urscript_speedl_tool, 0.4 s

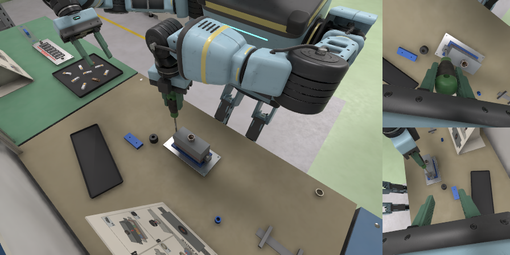R -271 338 529, 46 75 -47, -71 -1 -70, 49. L -59 449 452, 1 100 0, 92 -1 -40, 33. Base. Camera 1504, -1 78 62, 100 1 0

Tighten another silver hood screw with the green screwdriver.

speedl(in_tool([0.000, 0.000, 0.000, 0.00, 0.00, 0.00]), a=5) # right
rq_move(142) # right
speedl(in_tool([0.000, -0.006, -0.001, -0.01, 0.02, -1.99]), a=5) # left
rq_move(254) # left
set_base([0.000, 0.000, 0.000])
